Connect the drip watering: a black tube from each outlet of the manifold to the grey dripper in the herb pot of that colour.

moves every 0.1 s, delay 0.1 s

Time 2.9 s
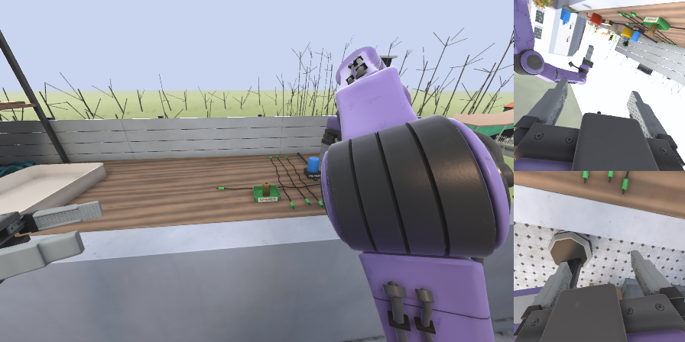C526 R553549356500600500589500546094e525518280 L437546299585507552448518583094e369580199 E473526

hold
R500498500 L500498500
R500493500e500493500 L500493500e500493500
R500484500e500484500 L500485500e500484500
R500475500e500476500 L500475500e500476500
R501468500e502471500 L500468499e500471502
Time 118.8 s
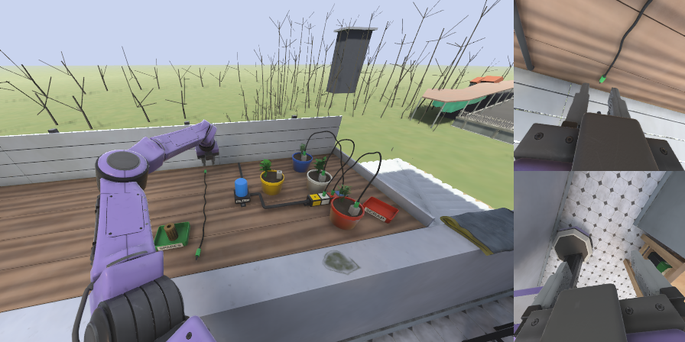C533 R637547226500600500575500434094e557516224 L434612438482586547406500465032e418560332 E541533

L473532524514514503500
L479524519511511502500
L486514512
hold
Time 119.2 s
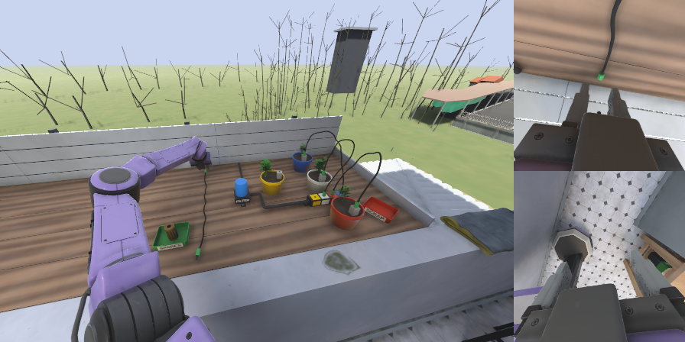C533 R637547226500600500575500434094e557516223 L426622445488578561402500480032e413568330 E541533

L497502502
hold
hold
hold
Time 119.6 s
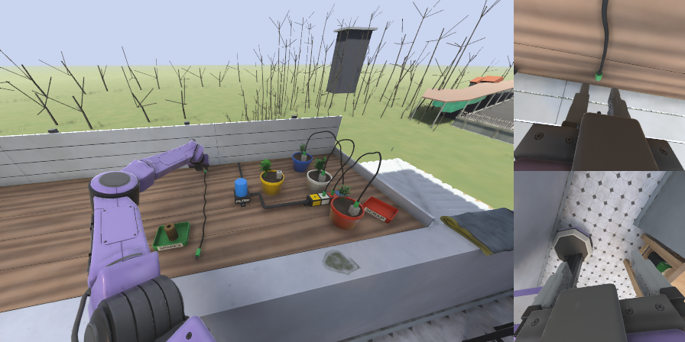C533 R637547226500600500575500434094e557516224 L425623446488577563402500481032e413569330 E541533

hold
L499505506
L499510512
L497517521
L497523527501499501500
L498525526
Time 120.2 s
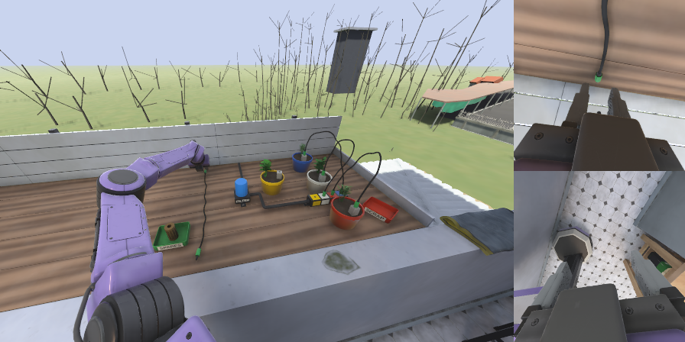C533 R637547226500600500575500434094e557516224 L424626450488577563402500481032e420568335 E541533

L499525521501499500500
L500521514
L499517508
hold
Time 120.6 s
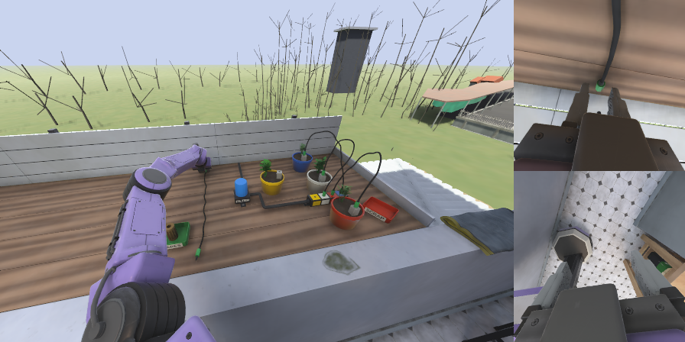C533 R637547226500600500575500434094e557516223 L423634456487577563402500480032e429573340 E541533

L499505501
hold
hold
hold
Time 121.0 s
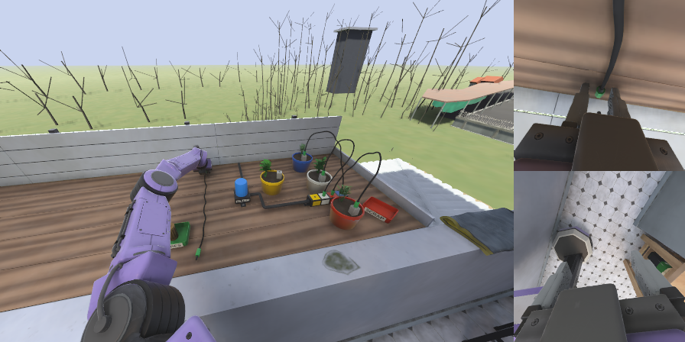C533 R637547226500600500575500434094e557516224 L423635457487576563402500480032e429574341 E541533

L500501500500500500468
hold
hold
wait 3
L501490500
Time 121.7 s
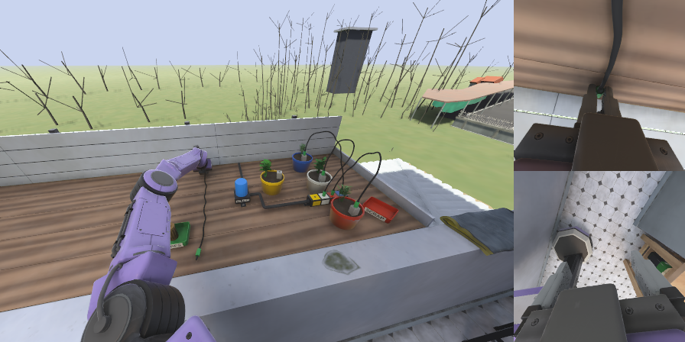C533 R637547226500600500575500434094e557516224 L423635457487576563402500480012e429574341 E541533

L501477499499500499500
L503459494497499497500
L505445488495499494500
L508435482493498490500
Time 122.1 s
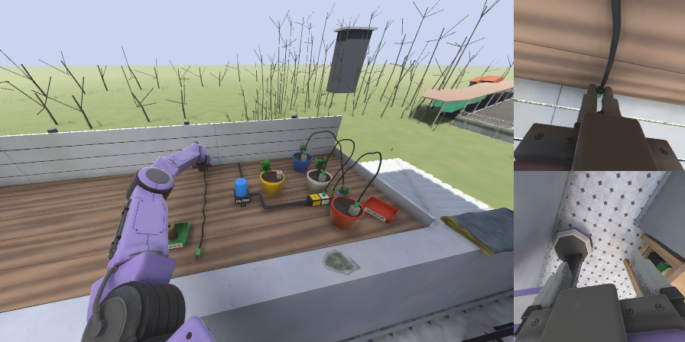C533 R637547226500600500575500434094e557516223 L424628456488578562402501480012e428572339 E541533

L511432477492498488500
L518433473491497485500
L525438469489495483500
L535448466488493481500
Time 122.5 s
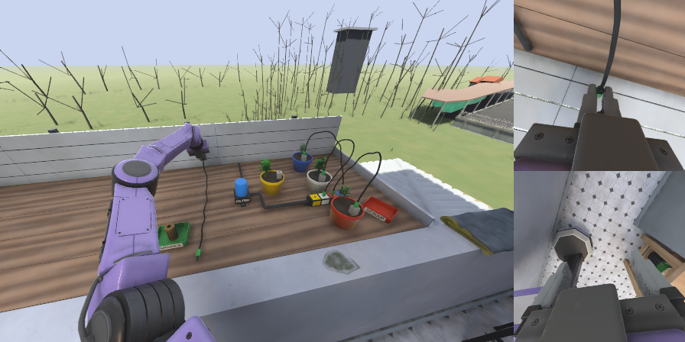C533 R637547226500600500575500434094e557516224 L429605448499584554404514476012e423562335 E541533

L545460463488492480500
L553475462488490480500
L559486461488489480500
L562494461487488480500e490494491
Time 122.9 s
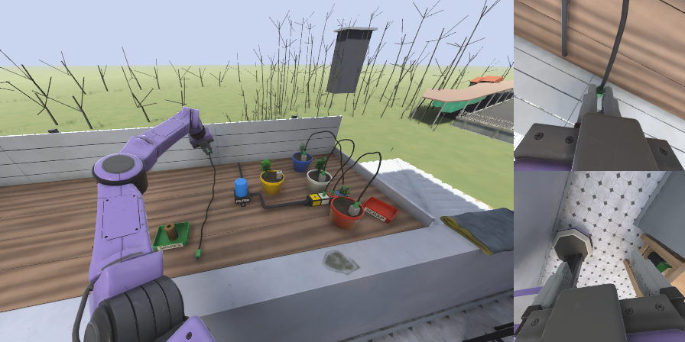C533 R637547226500600500575500434094e557516224 L441595439511588546411529466012e420558332 E541533

L564498462488487481500
L564500462488486481500
L565500462488485482500
L565500461487484482500
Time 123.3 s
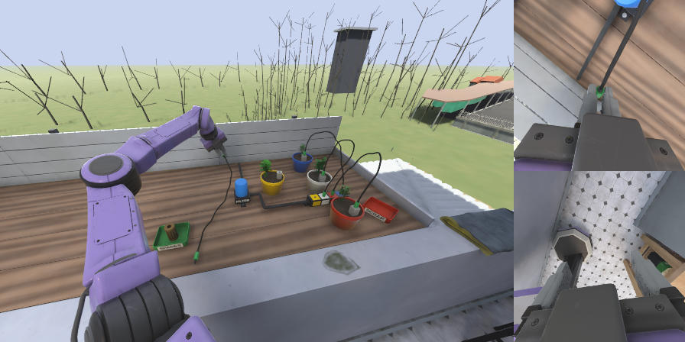C533 R637547226500600500575500434094e557516224 L461595427523590537424541449012e417557330 E541533

L565500462487484483500
L565501462487484484500
L565501463487484484500
L565501463486484485500
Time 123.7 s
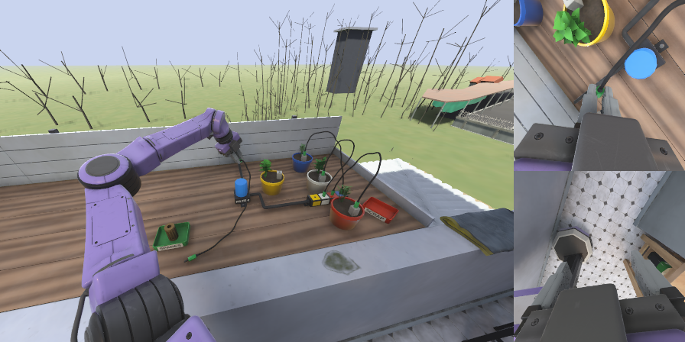C533 R637547226500600500575500434094e557516224 L484595414535589529445545430012e417557330 E541533

L566502465485484485500
L567504467484484485500
L568507471484485485500
L569510474483486485500
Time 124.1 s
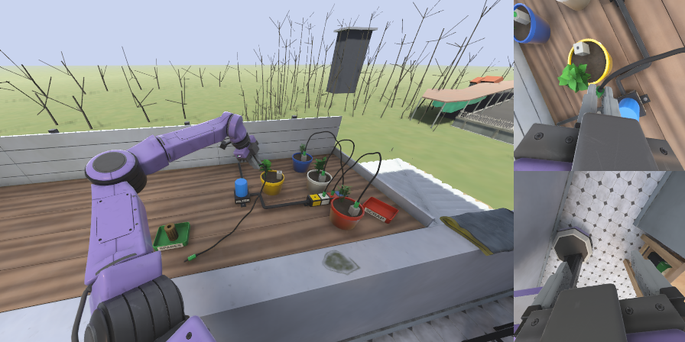C533 R637547226500600500575500434094e557516224 L504596404544587522465540415012e422555332 E541533

L570512478483487485500
L572514481482488485500
L573516484481489484500
L574519488481491483500
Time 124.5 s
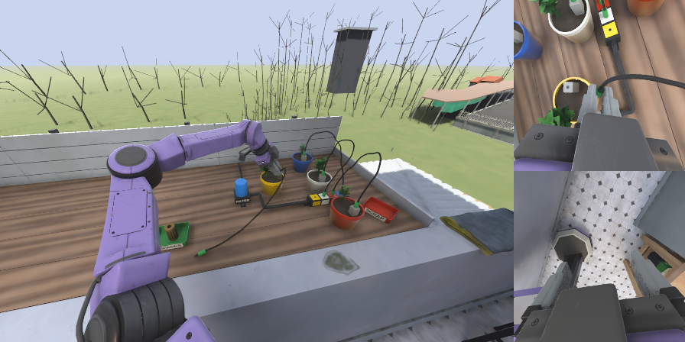C533 R637547226500600500575500434094e557516224 L523599398553583514480529406012e429553335 E541533

L575521491481493483500
L574523494482495483500
L571523497483496483500
L561521498485497485500
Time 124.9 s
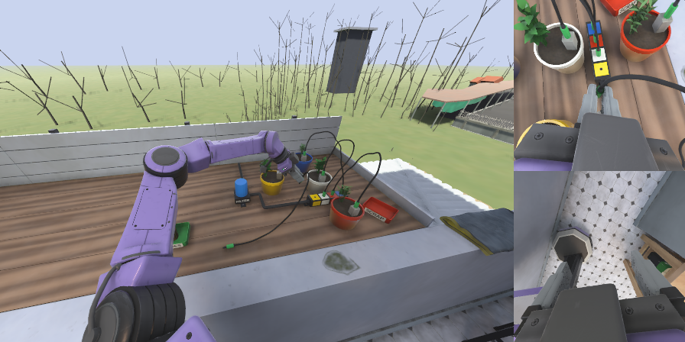C533 R637547226500600500575500434094e557516224 L546605396566575503491512401012e443557340 E541533

L547516499489498487500
L529510499493499491500
hold
L505502500
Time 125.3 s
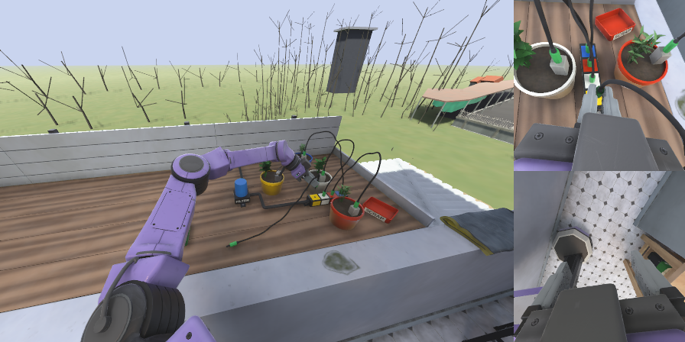C533 R637547226500600500575500434094e556516224 L560610395576565496494501400012e455564344 E541533

hold
hold
hold
L501509501
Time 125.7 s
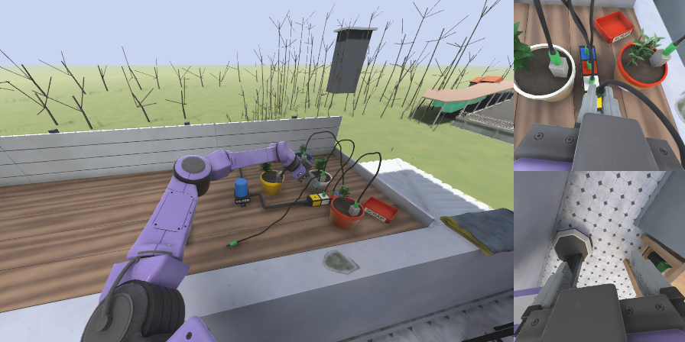C533 R637547226500600500575500434094e557516224 L561610395576564496494500400012e456565344 E541533

L501518501
L502528502
L502532502
L502530501
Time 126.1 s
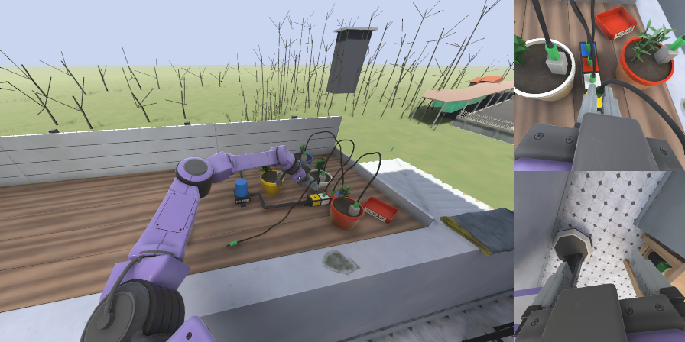C533 R637547226500600500575500434094e557516224 L562616396576564495494500400012e456567344 E541533

L501523501500499501500
L500513500
hold
L499503500500500500500
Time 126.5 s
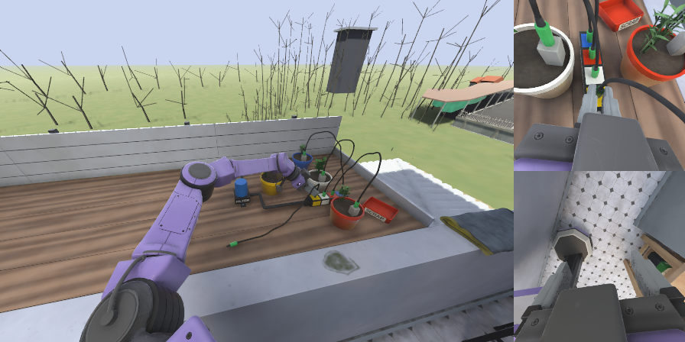C533 R637547226500600500575500434094e557516224 L562623396576565496494500400012e458571345 E541533

hold
hold
hold
L500507500500500501500
L500512500500500502500
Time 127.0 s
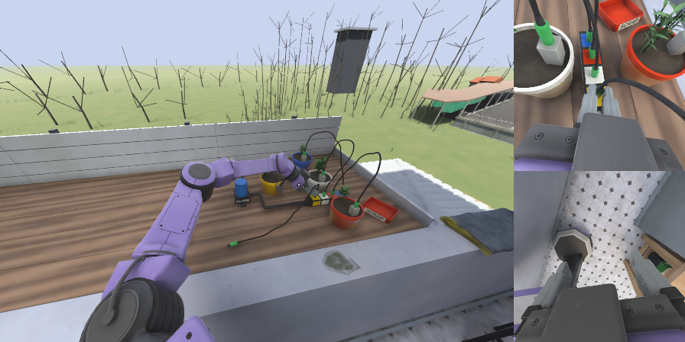C533 R637547226500600500575500434094e557516224 L562623396576564496494500400012e458571345 E541533

L500517500500500503500
L499521500
L499523501499500504500
L498525501
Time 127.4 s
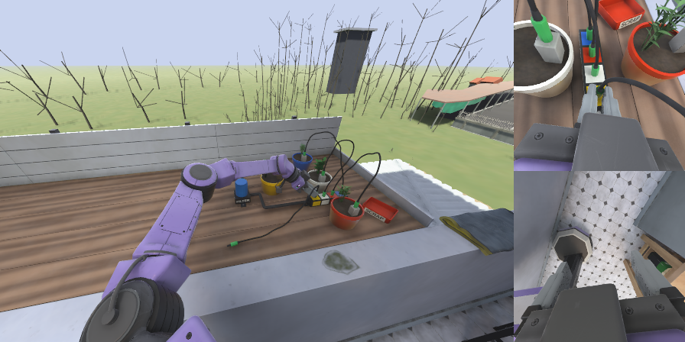C533 R637547227500600500575500434094e557516225 L563624397576564496494501400012e458572346 E541533

L499526501499500505500
L500526501
L500526501
L499525501
